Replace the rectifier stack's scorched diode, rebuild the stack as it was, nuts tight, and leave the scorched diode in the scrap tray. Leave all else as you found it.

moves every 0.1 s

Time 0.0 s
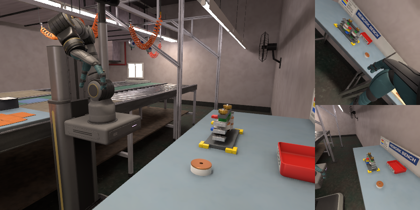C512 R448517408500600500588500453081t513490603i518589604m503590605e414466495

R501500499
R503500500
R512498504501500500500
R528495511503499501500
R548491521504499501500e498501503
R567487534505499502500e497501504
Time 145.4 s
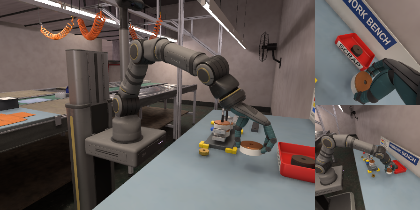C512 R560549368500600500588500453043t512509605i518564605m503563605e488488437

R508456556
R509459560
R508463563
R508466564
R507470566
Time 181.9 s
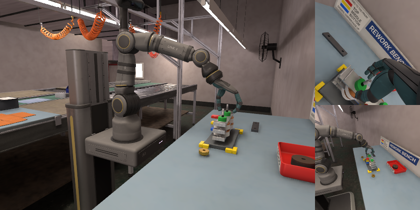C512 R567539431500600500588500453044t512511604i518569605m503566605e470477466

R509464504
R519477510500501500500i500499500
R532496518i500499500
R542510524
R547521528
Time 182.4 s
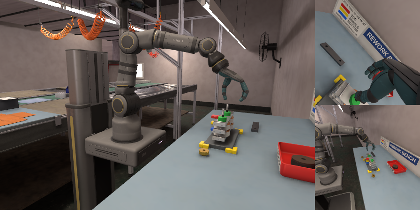C512 R574531435500600500588500452044t512511604i518568605m503568605e474477464

R550527529
R550530530
R549533529500501499500
R547535529
R545537528
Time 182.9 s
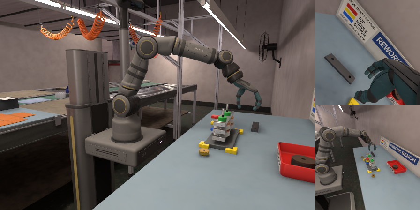C512 R594543447500600500588500452044t512511604i518568605m503568605e492483458

R542539525
R537540522500501500500
R527536516
R516530510
R507518504
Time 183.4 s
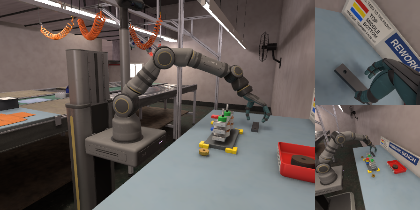C512 R608557455499600500587501451044t512511604i518568605m503568605e507492459

R502509501
hold
hold
hold
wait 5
R499504499500499500500t500505500i500495500m500495500
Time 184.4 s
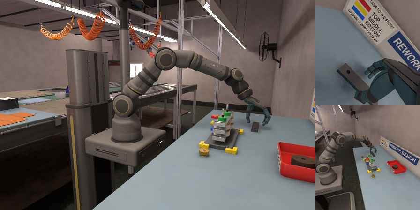C512 R608560455500600500587500451044t512511604i518568605m503568605e508493459

R499509499
R499511499t500505500i500495500
R499510499t500504500i500496500m500496500
Rt500504500i500496500m500496500
Rt500504500i500496500m500496500
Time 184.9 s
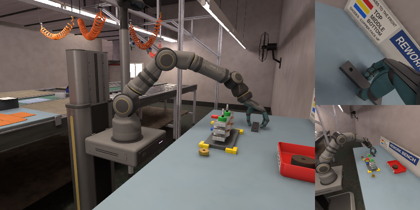C512 R608563455500600500587500452031t512517604i518561605m503561605e509493459

Rt500504500i500496500m500496500
R500500499t500504500i500496500m500496500
Rt500504500i500496500m500496500
Rt501500500i499500500m500501500
Rt501507498i500496499m500499499
Rt501515496i500491498m500496499
Rt502520494i500487496m500493498
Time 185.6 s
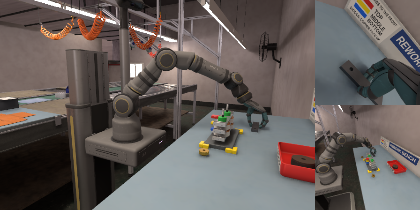C512 R608563455500600500587500452022t513522604i518556605m503557605e509494459

hold
Rt502520494i499487496m500493498
hold
R500495499
R499487499
R495473496
R488458491
R478449483
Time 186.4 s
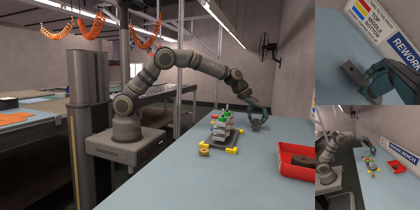C512 R607557454500600500588500452021t513523604i518556605m503556605e507492459

R468447475
R460451470500499500500
R454456466
R451462463
R449466462
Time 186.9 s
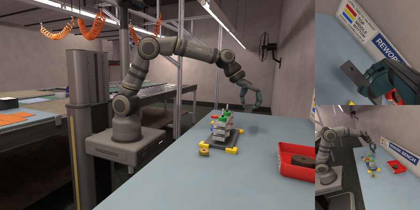C512 R592539444500600500588500452021t513523604i518556605m503556605e490482458

R447470460
R446473459t501519494
R445478459
R446484459
R452492464
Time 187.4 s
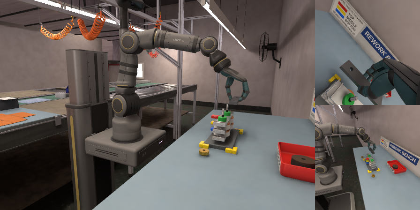C512 R571529428500600500588500452021t513523604i518556605m503556605e473477464

R464501472
R477506482
R488506490
hold
hold
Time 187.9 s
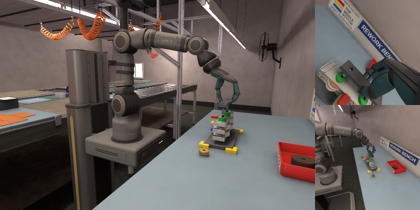C512 R561530421500600500588500452021t513523604i518556605m503556605e467477467

hold
hold
hold
hold
R501500500
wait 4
R500500499500499500500
R499501499
R499503499
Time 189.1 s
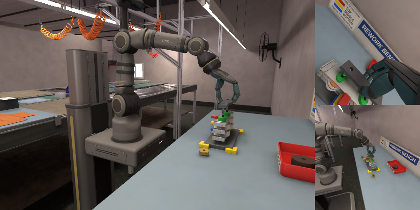C512 R561531421500600500588500453021t513523604i518556605m503556605e468477467

R499504499
R500504499
R500505499t500519494m501493497
R500505500
R500505500
